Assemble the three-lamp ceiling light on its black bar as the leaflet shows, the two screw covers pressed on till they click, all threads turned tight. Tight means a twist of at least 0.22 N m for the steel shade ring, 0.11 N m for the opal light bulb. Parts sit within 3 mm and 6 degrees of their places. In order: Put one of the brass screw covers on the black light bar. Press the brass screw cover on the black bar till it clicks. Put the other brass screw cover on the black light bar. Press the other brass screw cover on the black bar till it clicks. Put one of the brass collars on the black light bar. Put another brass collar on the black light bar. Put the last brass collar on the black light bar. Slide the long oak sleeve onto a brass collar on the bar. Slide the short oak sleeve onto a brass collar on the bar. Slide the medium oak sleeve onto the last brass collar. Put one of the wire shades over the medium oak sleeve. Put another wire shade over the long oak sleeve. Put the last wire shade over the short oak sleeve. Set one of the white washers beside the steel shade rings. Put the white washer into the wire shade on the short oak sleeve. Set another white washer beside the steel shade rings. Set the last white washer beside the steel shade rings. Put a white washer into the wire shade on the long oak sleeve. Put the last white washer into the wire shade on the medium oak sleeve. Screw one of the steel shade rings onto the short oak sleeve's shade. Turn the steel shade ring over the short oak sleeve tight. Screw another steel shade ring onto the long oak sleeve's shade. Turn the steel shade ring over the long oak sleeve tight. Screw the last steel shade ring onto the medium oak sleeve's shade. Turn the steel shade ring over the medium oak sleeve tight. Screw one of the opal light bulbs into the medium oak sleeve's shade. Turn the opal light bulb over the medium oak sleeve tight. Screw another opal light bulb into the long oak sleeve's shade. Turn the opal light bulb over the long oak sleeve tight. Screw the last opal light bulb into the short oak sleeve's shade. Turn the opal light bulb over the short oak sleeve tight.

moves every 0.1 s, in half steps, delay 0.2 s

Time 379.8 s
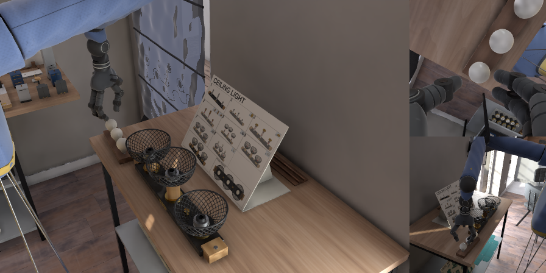C533 R404691585499600500445500416048t500464676i515534678m485534678e470552517

hold
hold
R499516498
R497534497
R497546500
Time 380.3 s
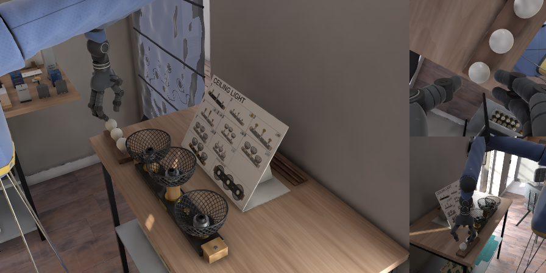C533 R404692585499600500445500416048t500464676i515534678m485534678e470553517

R498546501
R497538500
R497524500
hold
R499502498
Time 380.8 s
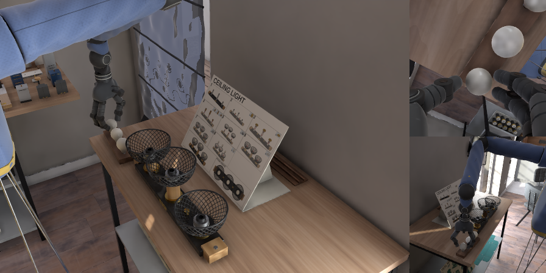C533 R404703585499600500445500416048t500464676i515534678m485534678e470562519

hold
Rt500505500i500495500m500495500
hold
Ri500495500m500495500
Rt500505500i500495500m500495500
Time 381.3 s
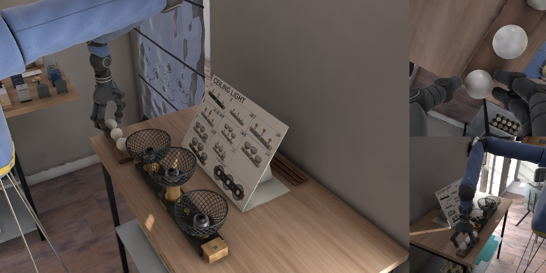C533 R404704584499600500445500416044t500466676i515532678m485532678e470562519

Rt500500501i500495500m500495500
Rt500501500i500499500m500499500
Rt500504499i500498499m500498499
Rt500508497i500497498m500496498
Rt500509497i500495498m500494498
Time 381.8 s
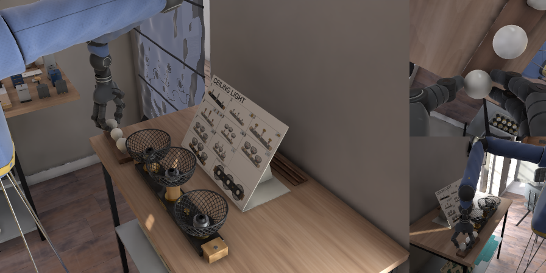C533 R404704584499600500445500416038t500468677i515528678m485529679e470562519

hold
Rt500508498i500494499m500494499
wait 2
R497478500
R497454500
R500428497e502448487
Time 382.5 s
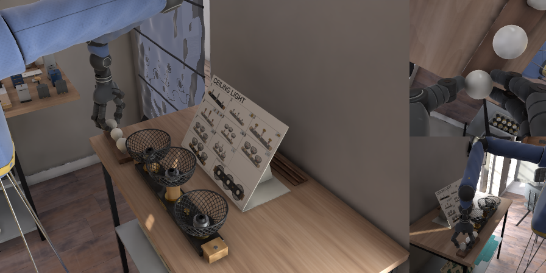C533 R404703584499600500445500416036t500470676i515528678m485528678e470561518

R505412490499496498500e506432479
R518408472499470498500e514420461
R530412455500442500500e523412444
R546430437500422500500
R554452425497412500500
